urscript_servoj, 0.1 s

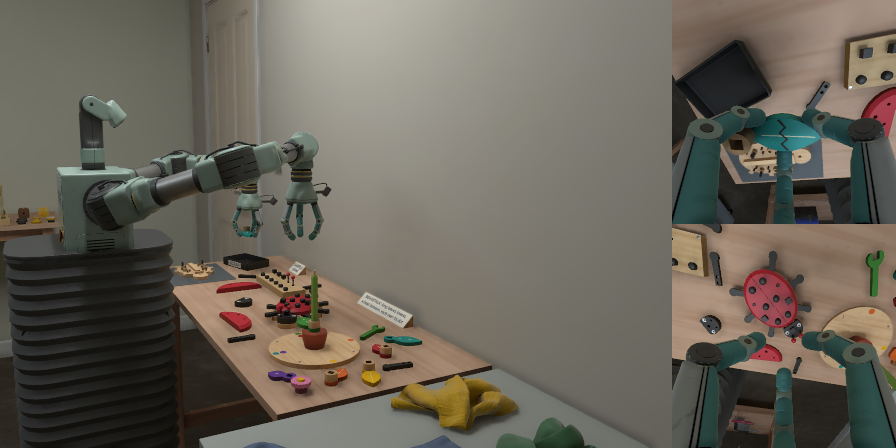R joints 115 46 -104 87 -112 117 -71, 528 -304 245, 0 0 -100, -31 -95 0, 43, tips 0 -30 147, 26 14 147, -25 15 146. L joints 102 37 -101 82 -118 109 -62, 570 257 154, 0 6 -100, 33 -94 -5, 46, tips 0 30 146, 26 -15 146, -28 -16 146. Torso joints 315. Base. Camera -136 -1794 549, 45 88 -17, 89 -46 1
servoj([2.0140, 0.7989, -1.8225, 1.5166, -1.9525, 2.0388, -1.2458]) # right
rq_move(178) # right
set_thumb([0.000, -0.030, 0.147]) # right
set_index([0.026, 0.014, 0.147]) # right
set_middle([-0.025, 0.015, 0.146]) # right
servoj([1.7791, 0.6543, -1.7575, 1.4375, -2.0594, 1.9080, -1.0801]) # left
rq_move(173) # left
set_thumb([0.000, 0.030, 0.146]) # left
set_index([0.026, -0.015, 0.146]) # left
set_middle([-0.028, -0.016, 0.146]) # left
set_torso([0.315])
set_base([0.000, 0.000, 0.0000])

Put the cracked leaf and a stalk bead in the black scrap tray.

rq_move(179) # right
set_thumb([0.000, -0.029, 0.147]) # right
set_index([0.026, 0.015, 0.147]) # right
set_middle([-0.025, 0.014, 0.146]) # right
servoj([1.7211, 0.6937, -1.7754, 1.2586, -2.0750, 1.8690, -1.0478]) # left
rq_move(200) # left
set_thumb([0.000, 0.024, 0.144]) # left
set_index([0.018, -0.014, 0.144]) # left
set_middle([-0.017, -0.009, 0.142]) # left
set_base([0.000, 0.000, 0.0001])
